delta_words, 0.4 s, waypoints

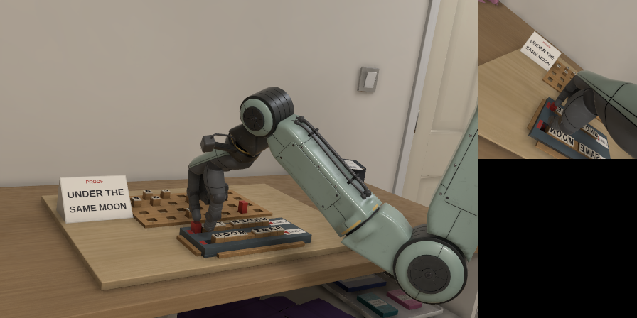R -29 328 921, -2 100 1, -54 -2 84, 14, tips 19 32 148, 21 78 149, 8 52 89, -13 48 80. Camera 398, 3 22 98, 99 -12 0

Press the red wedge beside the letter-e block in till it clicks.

R right 2 down 27 near 2 tipnear 1 tipright 1 open 3t500500500i498505502m500499500r500500499
